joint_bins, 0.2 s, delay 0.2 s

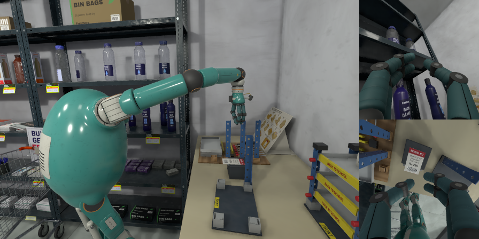R joints 111 66 -106 46 115 -92 118, 564 -471 304, -3 -4 -100, -50 -87 4, 16, tips 0 -17 145, 12 16 147, -12 16 146. L joints -14 47 -21 128 36 62 51, 287 250 321, 50 -26 83, -5 -96 -27, 15, tips 0 17 145, 12 -15 146, -12 -15 146. Torso joints 477. Base. Camera -339 -1003 539, 67 72 -21, 73 -69 -3

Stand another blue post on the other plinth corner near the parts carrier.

126 115 130 111 129 124 148 32 128 128 128 128 128 128 128 128 128 128 128 128 128 128 128 128 31 128 128 128 128 128 128 128 128 128 128 128 128 128
